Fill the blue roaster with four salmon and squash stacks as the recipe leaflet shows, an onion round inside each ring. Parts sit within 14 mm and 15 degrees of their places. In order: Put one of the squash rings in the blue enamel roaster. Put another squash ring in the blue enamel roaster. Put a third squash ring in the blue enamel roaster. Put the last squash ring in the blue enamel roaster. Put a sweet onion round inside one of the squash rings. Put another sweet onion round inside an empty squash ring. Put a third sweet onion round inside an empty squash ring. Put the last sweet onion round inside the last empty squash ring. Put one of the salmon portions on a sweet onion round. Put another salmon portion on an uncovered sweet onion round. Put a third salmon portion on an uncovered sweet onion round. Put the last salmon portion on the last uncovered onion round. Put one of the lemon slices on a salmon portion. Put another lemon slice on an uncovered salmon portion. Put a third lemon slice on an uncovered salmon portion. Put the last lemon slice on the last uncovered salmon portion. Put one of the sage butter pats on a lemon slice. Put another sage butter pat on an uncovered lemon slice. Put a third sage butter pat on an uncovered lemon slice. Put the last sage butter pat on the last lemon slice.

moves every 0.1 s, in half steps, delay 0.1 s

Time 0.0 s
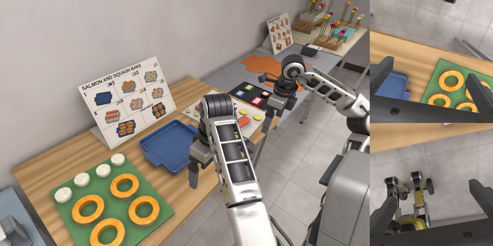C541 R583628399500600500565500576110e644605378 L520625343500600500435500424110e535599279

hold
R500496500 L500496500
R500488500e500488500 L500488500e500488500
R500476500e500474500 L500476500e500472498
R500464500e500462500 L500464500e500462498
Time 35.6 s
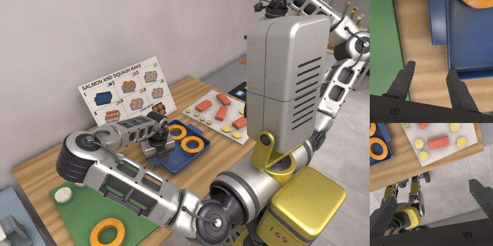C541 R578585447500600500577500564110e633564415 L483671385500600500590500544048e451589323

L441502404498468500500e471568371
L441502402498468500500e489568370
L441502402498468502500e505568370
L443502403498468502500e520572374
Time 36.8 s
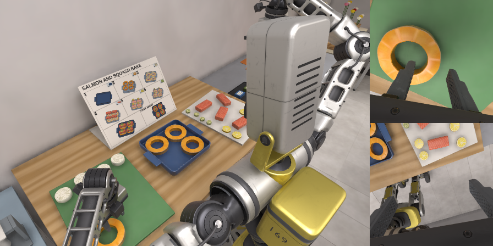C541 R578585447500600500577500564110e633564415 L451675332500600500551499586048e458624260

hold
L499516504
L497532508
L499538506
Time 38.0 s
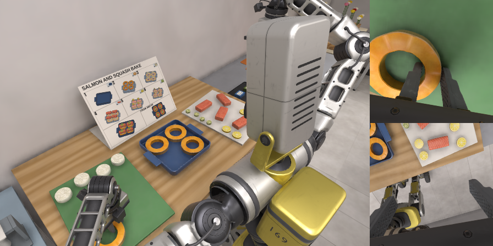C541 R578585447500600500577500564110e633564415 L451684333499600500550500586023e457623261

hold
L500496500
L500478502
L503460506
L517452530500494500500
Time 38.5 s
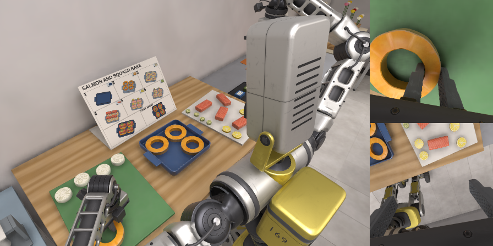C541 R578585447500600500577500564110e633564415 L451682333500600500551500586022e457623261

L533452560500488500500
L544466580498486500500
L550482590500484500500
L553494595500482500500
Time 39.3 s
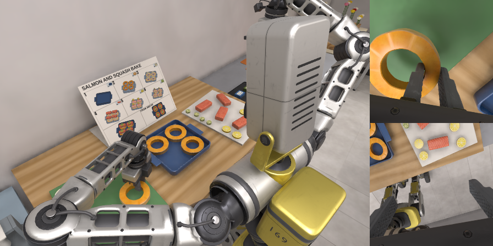C541 R578585447500600500577500564110e633564415 L467672363499600499533501594022e444605299

L551500598502482500500
L553502597500482500500
L553500597500482500500
L553502595502482500500
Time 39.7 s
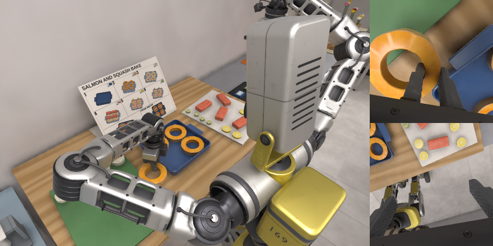C541 R578585447500600500577500564110e633564415 L481672387500600499518501598021e447600325

L550504594502484500500
L545508586502484502500
L539514575500486502500e545506570
L526520553500490500500e534510550
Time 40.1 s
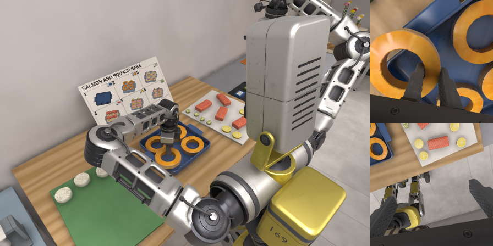C541 R578585447500600500577500564110e633564415 L491673405500600499507501600021e456601347

L513522530e518512528
L504514514502498500500
hold
hold
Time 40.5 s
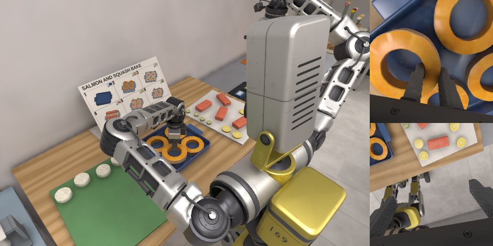C541 R578585447500600500577500564110e633564415 L496677415500600500501500600021e462603354

hold
L498516498
L498532498
L500536498
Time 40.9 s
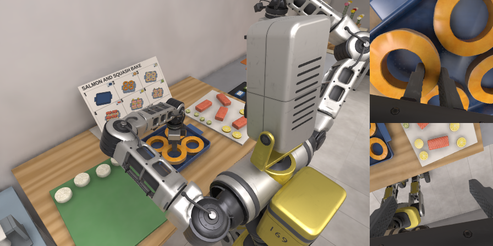C541 R578585447500600500577500564110e633564415 L496679415500600500501500600021e461604354

L500530500
L500520500
L500510500500500500514
L500504500
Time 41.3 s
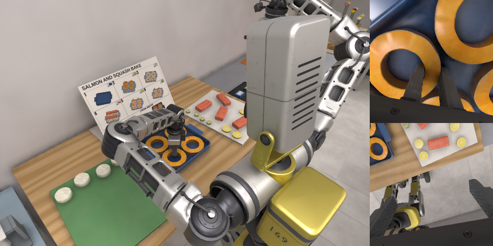C541 R578585447500600500577500564110e633564415 L496685414500600500501500600021e461608355

hold
hold
L500496500
L500482500
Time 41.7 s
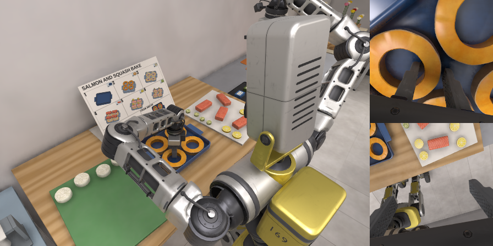C541 R578585447500600500577500564110e633564415 L496686414500600500501500600035e461608356

L496464501
L479448495
L456442488
L429454484
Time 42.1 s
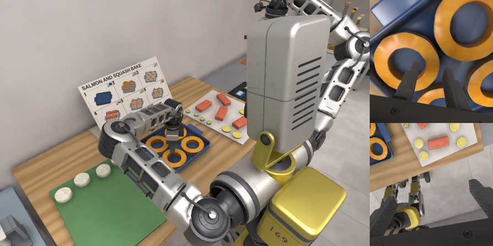C541 R578585447500600500577500564110e633564415 L493677414500600500501500600035e460604353

L412474481500500500536
L404488478
L403496476
L403500476
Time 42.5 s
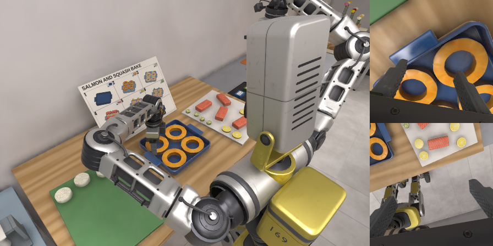C541 R578585447500600500577500564110e633564415 L473671409500600500501500600071e454602343

L402500478
L402502478
L406504478
L416506480
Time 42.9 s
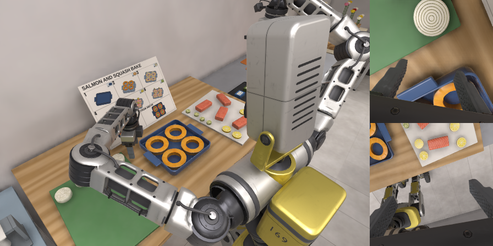C541 R578585447500600500577500564110e633564415 L452672404500600500501500600071e449605334

L429510482
L448514488
L469514493
L486510498
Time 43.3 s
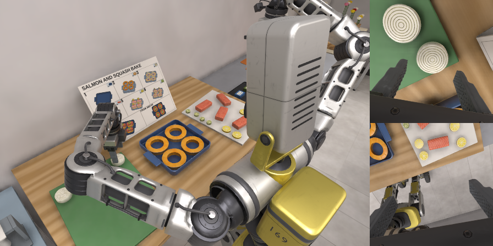C541 R578585447500600500577500564110e633564415 L438674401500600500501500600071e447608330

hold
hold
hold
hold
L498510502
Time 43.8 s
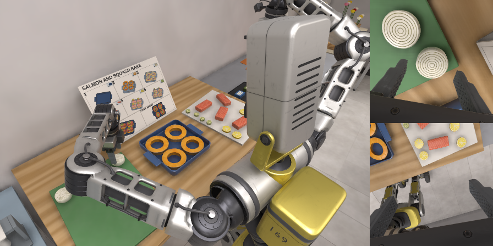C541 R578585447500600500577500564110e633564415 L437675401500600500501500600071e446609330

L496522503
L498528502e501508508
L500524500500500500491e501504506
L500516500
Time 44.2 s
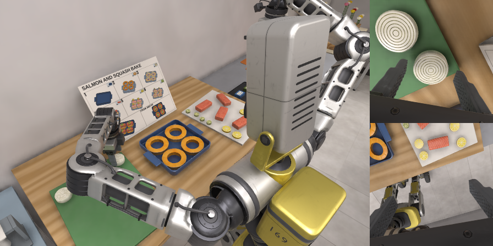C541 R578585447500600500577500564110e633564415 L437680401500600500501500600071e447610331

L500512500500500500486
hold
R500500500 L500502500500498500497
hold
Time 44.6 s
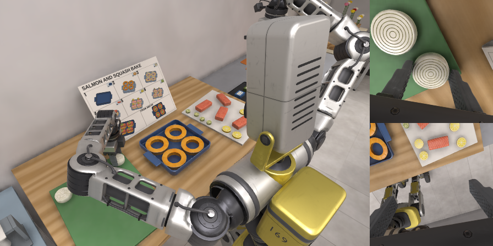C541 R578585447500600500577500564110e633564415 L437682401500600500500500600054e447611331

L500500500500498500495
L500500500500496500500
hold
L500500500500498500500
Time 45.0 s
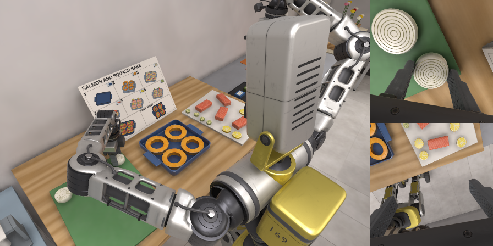C541 R578585447500600500577500564110e633564415 L437682401500600500498500600051e447611331

L500500500500498500500
hold
hold
L500486500
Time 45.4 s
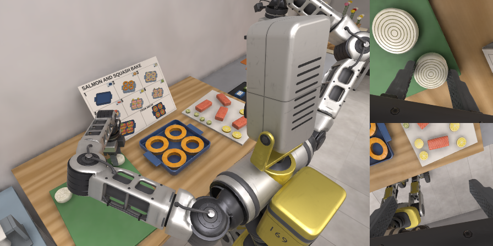C541 R578585447500600500577500564110e633564415 L437682401500600500497500600050e447611331

L500484500
hold
hold
L500482500
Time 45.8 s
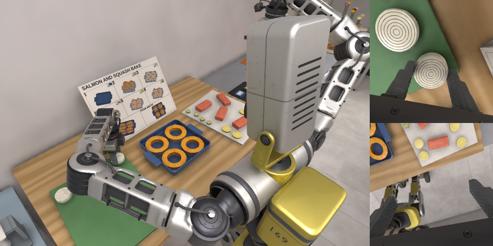C541 R578585447500600500577500564110e633564415 L437680401500600500497500600050e447610331

L507464505
L530456522
L554462538
L570474552500502500500
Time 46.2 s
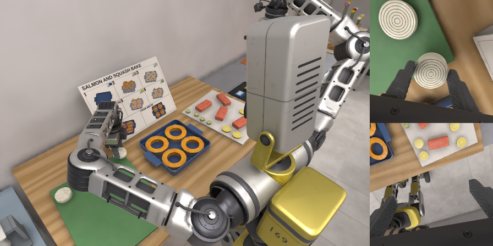C541 R578585447500600500577500564110e633564415 L441673404500600500497500600050e448607332

L579486557
L581496559500502500500
L581500559
L581500559
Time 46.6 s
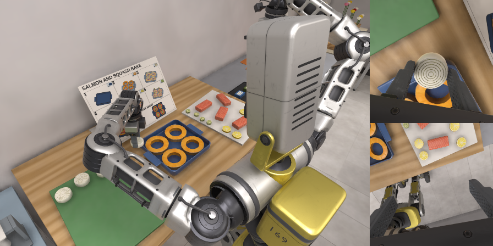C541 R578585447500600500577500564110e633564415 L456670415500600500498500600050e453605344

L581498559500502500500
L581500559
L581502559
L581504559
